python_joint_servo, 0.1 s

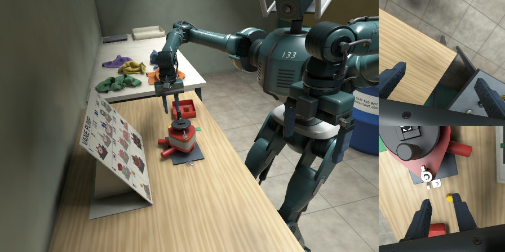R joints 114 54 -113 110 -78 82 -21, 432 -246 131, 0 -1 -100, 96 -29 0, 34. L joints -16 125 26 97 124 -92 21, 406 389 290, 0 0 -100, 0 100 0, 110. Torso joints 351. Base. Camera 850 689 624, -41 -77 -49, -86 50 -8
right.servo_j([1.982, 0.937, -1.978, 1.913, -1.369, 1.433, -0.363])
right.gripper.move(0.034)
left.servo_j([-0.288, 2.178, 0.462, 1.691, 2.160, -1.601, 0.358])
left.gripper.move(0.110)
torso.move(0.351)
base.move(0.000, 0.000, 0.000)

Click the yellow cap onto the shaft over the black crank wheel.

right.servo_j([1.902, 1.023, -2.023, 1.916, -1.467, 1.364, -0.439])
